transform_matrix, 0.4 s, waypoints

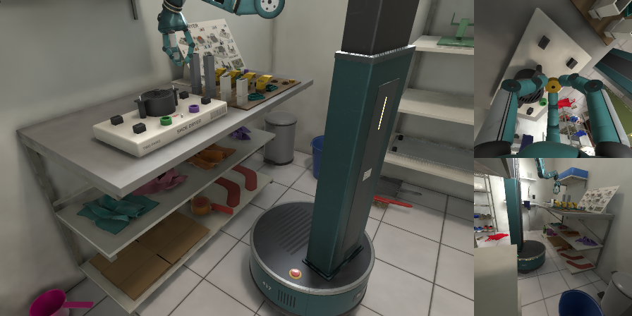R 391 325 996, -11 -5 -99, -93 -35 12, 21, tips 0 -18 151, 17 10 151, -17 10 151. Base. Camera -515 821 1199, 67 -54 -50, -64 -77 -2
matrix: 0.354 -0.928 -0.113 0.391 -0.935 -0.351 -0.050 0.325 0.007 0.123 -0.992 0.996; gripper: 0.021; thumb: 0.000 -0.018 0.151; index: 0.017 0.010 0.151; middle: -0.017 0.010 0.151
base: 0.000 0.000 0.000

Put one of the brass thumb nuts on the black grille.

matrix: 0.492 -0.865 -0.104 0.388 -0.871 -0.488 -0.060 0.369 0.001 0.120 -0.993 0.953; gripper: 0.007; thumb: 0.000 -0.006 0.145; index: 0.002 -0.001 0.142; middle: -0.002 -0.002 0.142
